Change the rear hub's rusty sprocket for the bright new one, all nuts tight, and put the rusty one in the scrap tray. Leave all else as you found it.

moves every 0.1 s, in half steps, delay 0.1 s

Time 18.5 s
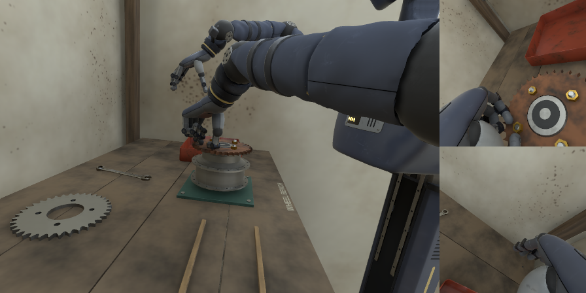C513 R471499453500600500400500509096t515488623i521606624m504606625r487607622l472604602e560437498 L492534382497600503568505427009t513471607i518437608m507457574r490460566l479461559e540495289

L529500506e507496488
L523502475t507497499e522492467
R501502508 L496502461t504498500e521498471
L478500464t501500500e513504485
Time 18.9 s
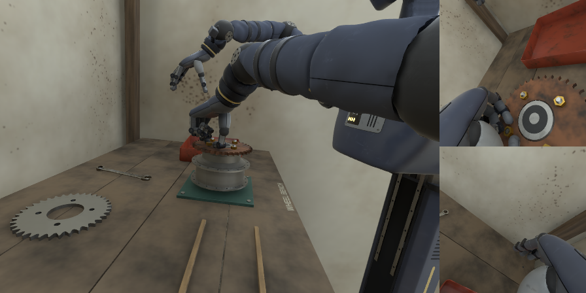C513 R471499455500600500400500510096t515488623i521606624m504606625r487607622l472604602e561437499 L495534379496600504567505426008t518469606i517435609m507457574r490460566l479461559e543494284

R499498494 L480500471e508502491
Le503500497
R501500498 Lt499500500
R500500503 L500500503
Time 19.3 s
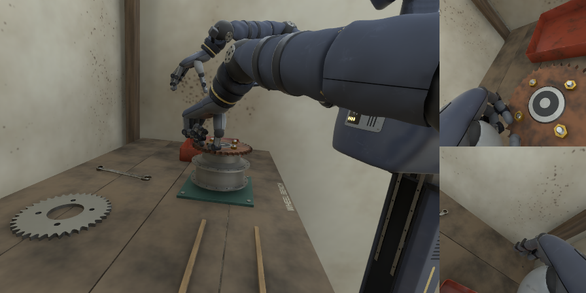C513 R471499454500600500400500510096t515488623i521606624m504606625r487607622l472604602e560437498 L493534375497600504567505426007t518469606i518437608m507457574r490460566l479461559e544495283

R500500503
hold
hold
hold
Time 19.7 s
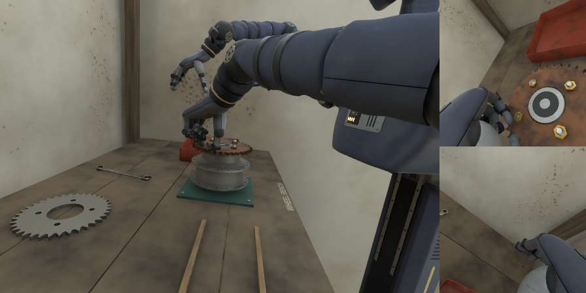C513 R471499454500600500400500510096t515488623i521606624m504606625r487607622l472604602e560437498 L493534376497600504567505426007t518469606i518437608m507457574r490460566l479461559e544495283

Lt500501500
hold
hold
L494500526
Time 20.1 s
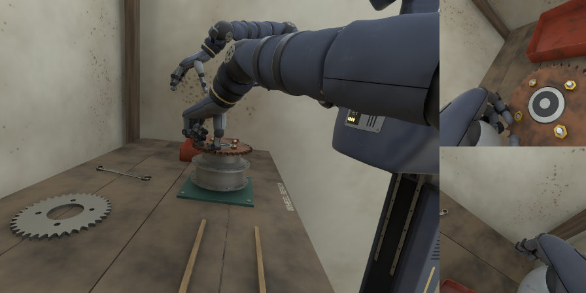C513 R471499454500600500400500510096t515488623i521606624m504606625r487607622l472604602e560437498 L493534376497600504567505426008t517469606i518437608m507457574r490460566l479461559e544495283

L492500550
L505500551
L522500533t501499500
L526502503t504497499
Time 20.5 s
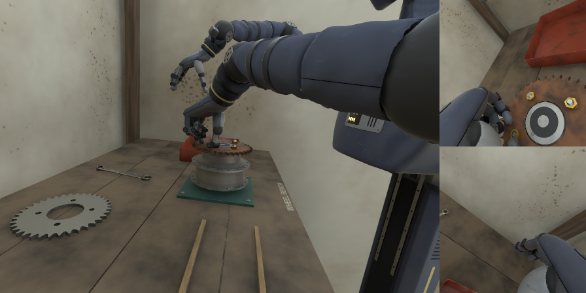C513 R471499453500600500400500509096t515488623i521606624m504606625r487607622l472604602e560437498 L494534382497600504568505427010t513472607i518437608m507457574r490460566l479461559e540495289

L519502474t506497499
L495502459t503498499e523498469
L478500467e512492482
L476502498t499500500
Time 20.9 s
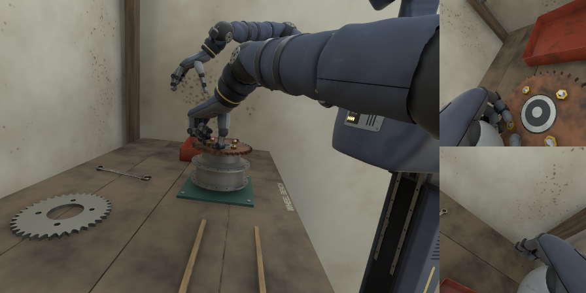C513 R471499455500600500400500510096t515488623i521606624m504606625r487607622l472604602e561437499 L494534377496600504567505426007t519468606i518436608m507457574r490460566l479461559e544494284

L484500539
R499500502 L505500551
R501502506 L523500535
R500500503 L529502503
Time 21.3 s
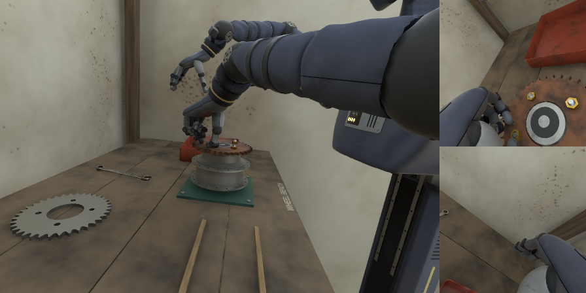C513 R471499453500600500400500509096t515488623i521606624m504606625r487607622l472604602e560437498 L494534383497600504567505426010t513471607i518437608m507457574r490460566l479461559e540494288

L522502474t507497499
R501500506 L496502461t504498499
L479500469
L476500501t500501500
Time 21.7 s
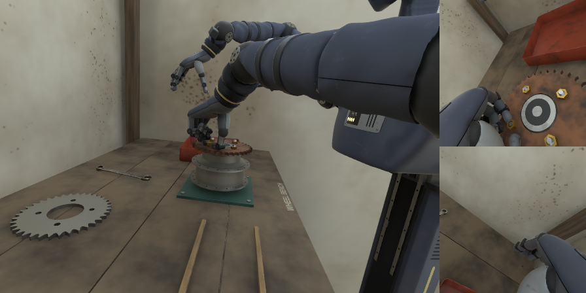C513 R471499454500600500400500510096t515488623i521606624m504606625r487607622l472604602e561437499 L493534377497600504567505426007t519468606i518436608m507457574r490460566l479461559e543495284

R500500497 L485500537
R499502502 L505500548
R499502504 L523500535t500499501
R500500503 L529502506e507492488
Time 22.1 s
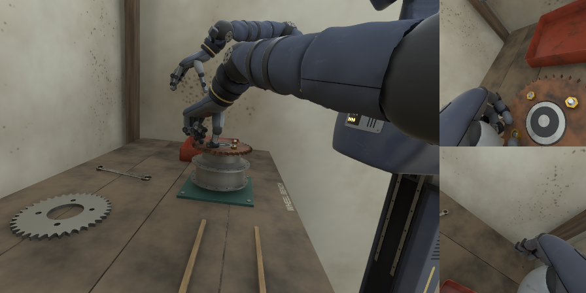C513 R471499453500600500400500509096t515488623i521606624m504606625r487607622l472604602e560437498 L494534382497600504568505427010t513472607i518437608m507457574r490460566l479461559e540495288

L519502474t506497499e522492467
R502502507 L495502459t503498499e523502469
R500498497 L478500467e511506486
L476502498t499500500e492498509
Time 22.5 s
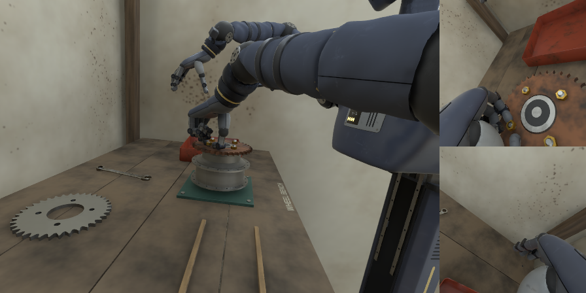C513 R471499455500600500400500510096t515488623i521606624m504606625r487607622l472604602e561437499 L494534378496600504567505426007t519468606i518436608m507457574r490460566l479461559e543494284

L485502537t499501500
L505500548
L522500536t500501501
L529502506
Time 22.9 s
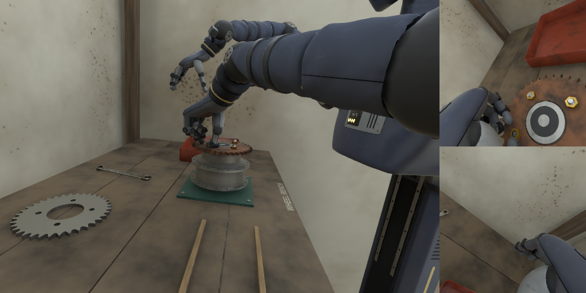C513 R471499453500600500400500509096t515488623i521606624m504606625r487607622l472604602e560438498 L493534382496600503568505427009t512471607i518437608m507457574r490460566l479461559e540494288

L522502477t506498499
R502502507 L495502462t504499499
L477500468
R499500494 L476500498t500500501
